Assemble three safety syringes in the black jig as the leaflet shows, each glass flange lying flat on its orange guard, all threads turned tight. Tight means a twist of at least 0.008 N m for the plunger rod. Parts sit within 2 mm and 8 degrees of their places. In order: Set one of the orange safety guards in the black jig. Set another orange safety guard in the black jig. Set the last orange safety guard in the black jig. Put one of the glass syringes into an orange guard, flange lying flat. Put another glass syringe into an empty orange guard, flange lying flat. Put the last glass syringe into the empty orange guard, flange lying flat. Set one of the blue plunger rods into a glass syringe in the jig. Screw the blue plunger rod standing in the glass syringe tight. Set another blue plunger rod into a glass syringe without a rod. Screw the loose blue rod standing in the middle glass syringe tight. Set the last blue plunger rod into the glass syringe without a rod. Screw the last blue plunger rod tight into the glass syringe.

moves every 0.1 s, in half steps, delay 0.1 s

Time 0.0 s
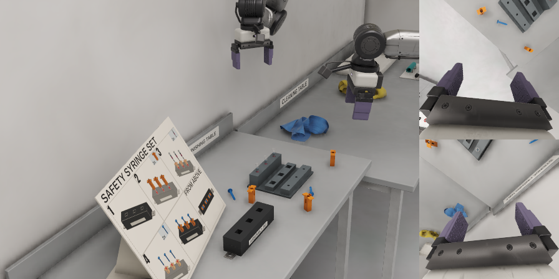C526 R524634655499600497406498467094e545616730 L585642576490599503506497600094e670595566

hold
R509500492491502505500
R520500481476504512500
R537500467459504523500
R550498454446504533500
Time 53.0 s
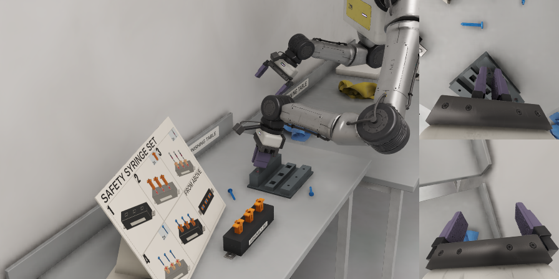C526 R542675718433574493436448557094e645659754 L524693605469595496487500599014e594642547

L495442486500502500500
L488450453500508500500
L480462419500518500500
L475472396500526500500
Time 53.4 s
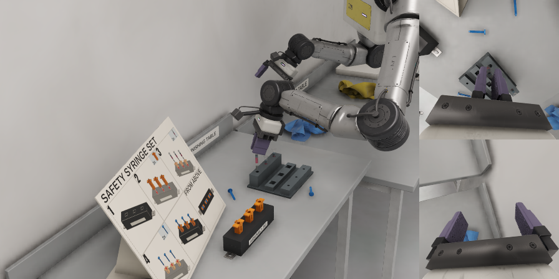C526 R542675719433574493436448557094e646659754 L523681601468595497490500599014e593637542

L474480392500530500500
L473482391500532500500
L474484389500534500500
L474484389500534500500
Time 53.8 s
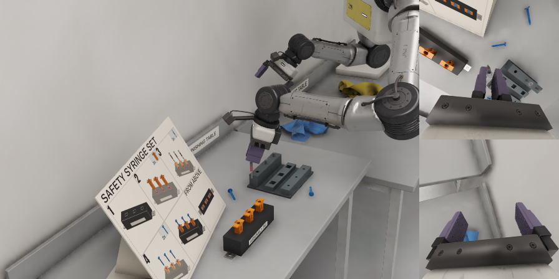C526 R542675718433574493436448557094e645659754 L517676578469595504511500599014e598623530

L474484389500534500500
L474486389499534501500
L475488391499534501500
L477494395500530500500
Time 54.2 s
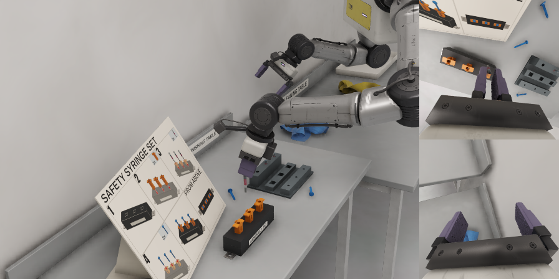C526 R542675718433574493436448557094e645659754 L511673554471595512536500593014e601613523

L477498403500526500500
L482510426500518500500
L488518450499510501500
L495520474
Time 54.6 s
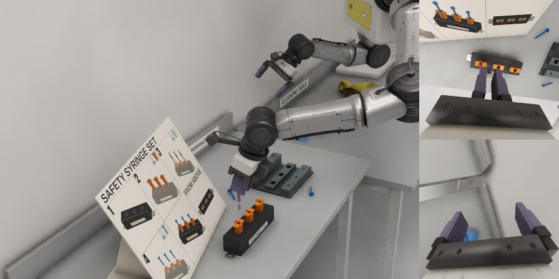C526 R542675718433574493436448557094e646659754 L506673534473595518553499585014e598611523

L497516491
hold
L501504501
hold
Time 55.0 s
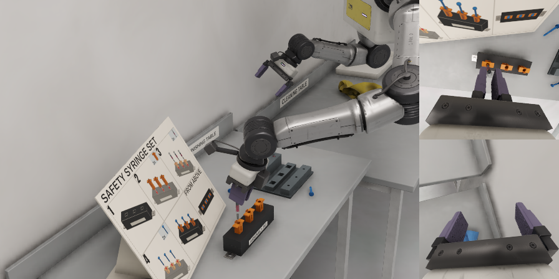C526 R542675718433574493436448557094e645659754 L505676530473595517554500584014e597612524

hold
hold
L500504500501500501500
L500510500
L500520500
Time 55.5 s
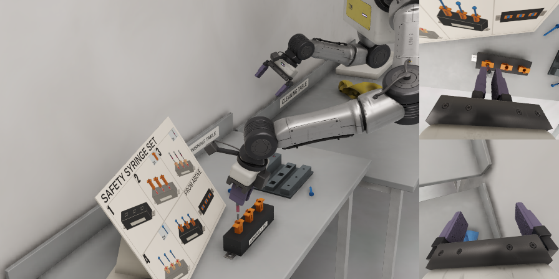C526 R542675718433574493436448557094e645659754 L506676530473595518554500584014e597612524

L500530500
L500534500
L500534500
L500534500
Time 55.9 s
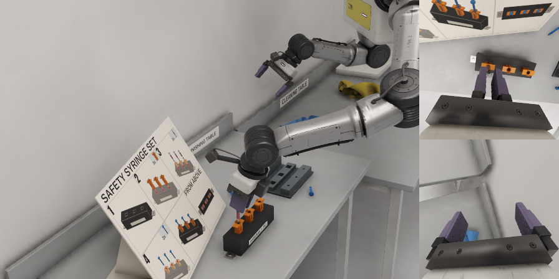C526 R542675718433574493436448557094e645659754 L506682530472594518554500584014e597615526

L500534500
L500534500
L500532500
L500524500
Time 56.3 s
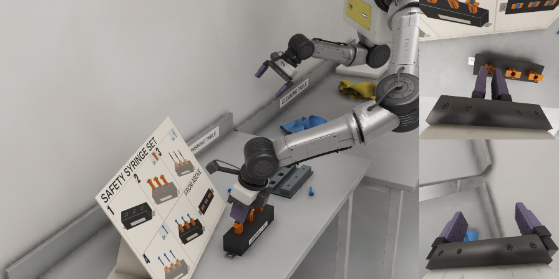C526 R542675718433574493436448557094e645659754 L506690530473594518554500584014e595619528

L500514500
hold
hold
hold
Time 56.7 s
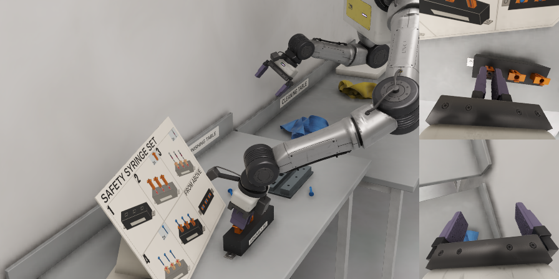C526 R542675718433574493436448557094e645659754 L506693530472594518554500584014e594620529

L500500500500500500510
L500500500500500500509
hold
hold
hold
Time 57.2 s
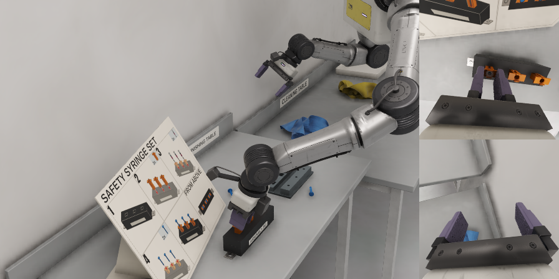C526 R542675718433574493436448557094e645659754 L506693530472594518554500584024e595620529

hold
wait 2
L504484516500502500508
L511470537500504500500
L523472567500512500500
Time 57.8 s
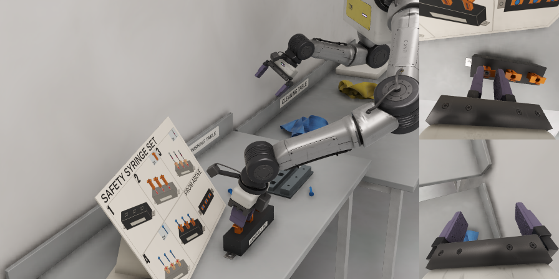C526 R542675718433574493436448557094e645659754 L506691532472594518555500583023e595620529

L532480597500522500500
L537488614501532499500
L537490617501536499500
L537492617500538500500
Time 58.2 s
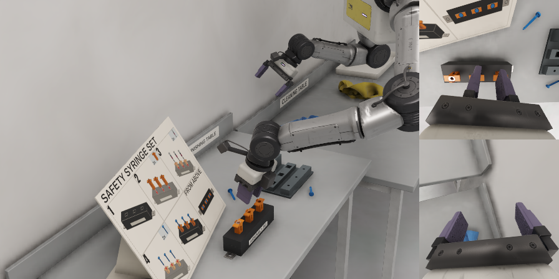C526 R542675718433574493436448557094e645659754 L513687553476595523569500572031e600617526

L539494621499538499500
L537494620499538499500
L537494617501538499500
L539494615501538499500
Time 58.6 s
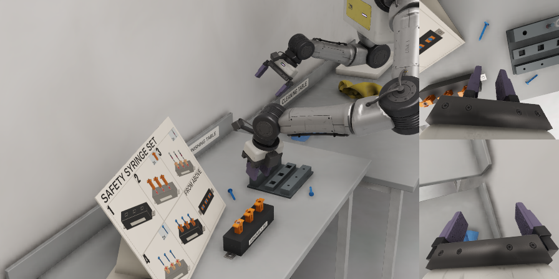C526 R542675718433574493436448557094e645659754 L521685579484595527587501550031e599620527

L539494615499538499500
L537492617500538500500
L537494617500538500500e460530536
L537498611499536499500
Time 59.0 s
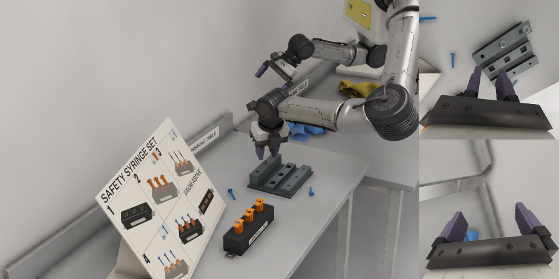C526 R542675718433574493436448557094e645659753 L530684604492595530597500523031e593626533

L533502604499534499500
L527510583500526500500
L521514560500520500500
L512514533501512499500
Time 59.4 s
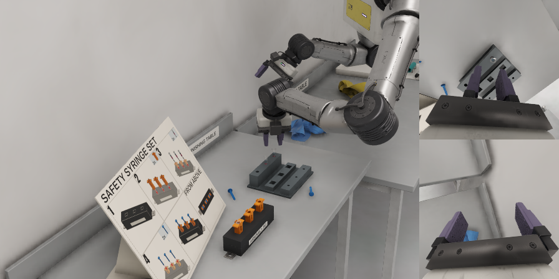C526 R542675718433574494436448557094e645659753 L536684623499595530600500503031e585633543

L503512514501506499500
L500508503
L500504500
hold
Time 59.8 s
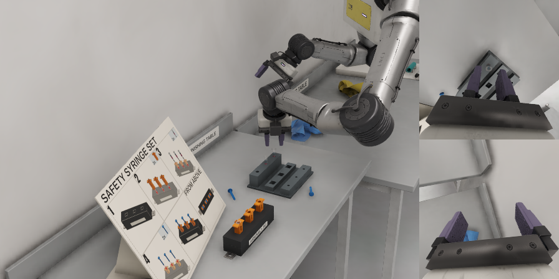C526 R542675718433574493436448557094e645659754 L538687627501595530600500497031e583636546

hold
hold
L501514499500502500494
L500528500
L501532501
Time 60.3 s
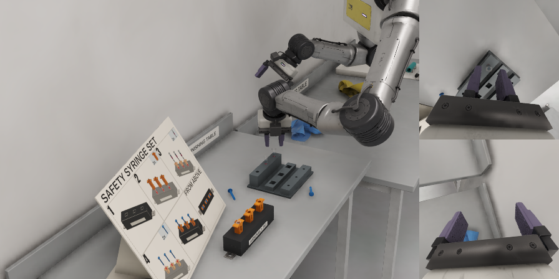C526 R542675718433574493436448557094e645659754 L538688627502595530600500496031e583636546

L500526500
L500518500
L500512500
hold
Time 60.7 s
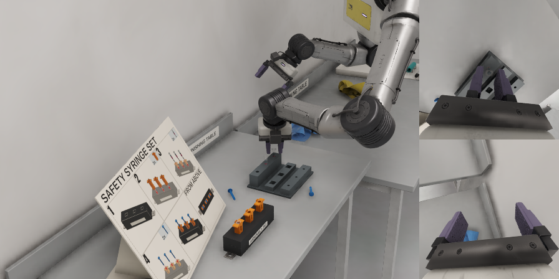C526 R542675718433574493436448557094e645659754 L538694627502595530600500496025e584638547

hold
L500500500499500501486
hold
hold
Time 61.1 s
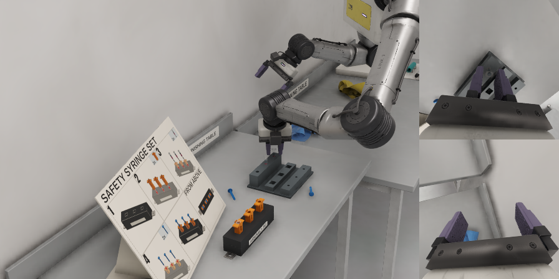C526 R542675718433574493436448557094e645659754 L538695627501595530600500496025e584638548

hold
hold
hold
hold
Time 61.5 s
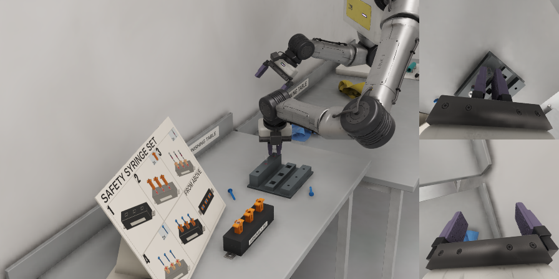C526 R542675718433574493436448557094e645659754 L538695627501595530600500496014e584638548

hold
L499476499500500500496
L499452499500500500505
L496436493
L495434483500496500500
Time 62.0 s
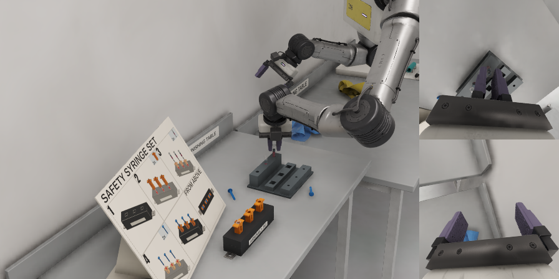C526 R542675718433574493436448557094e645659754 L538690627501595530600500496014e584636546

L486440447500484500500
L474452409501472499500
L467468385501462499500
L466480378500454500500
